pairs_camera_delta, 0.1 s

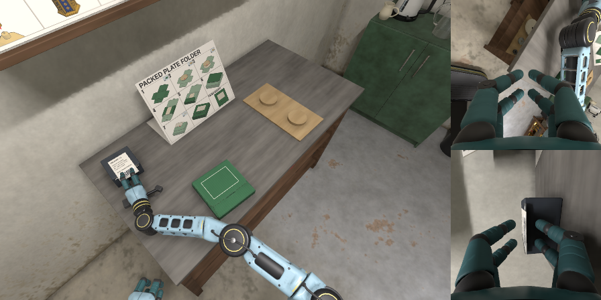R -366 102 960, -49 -65 57, 7 63 78, 30, tips 18 -23 131, 19 23 131, -19 23 131, -19 -23 131. L -199 388 695, 6 1 100, 8 -100 0, 7, tips 19 11 131, 19 -11 131, -19 -11 131, -19 11 131. Base. Camera 1745, 0 -56 -83

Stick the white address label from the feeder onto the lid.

R: position x=+0 y=+0 z=+0 grip=+1 thumb thumb_x=+0 thumb_y=+0 thumb_z=+0 index index_x=+0 index_y=+1 index_z=+0 middle middle_x=+0 middle_y=+0 middle_z=+0 ring ring_x=+0 ring_y=+0 ring_z=+0 | L: position x=+0 y=+0 z=+0 rotation rx=-0.1 ry=+0.0 rz=+0.0 grip=-1 thumb thumb_x=+0 thumb_y=+0 thumb_z=+0 index index_x=+0 index_y=+0 index_z=-1 middle middle_x=+0 middle_y=+0 middle_z=+0 ring ring_x=+0 ring_y=+0 ring_z=+0 | base forward=+0 left=+0 turn_left=+0.0
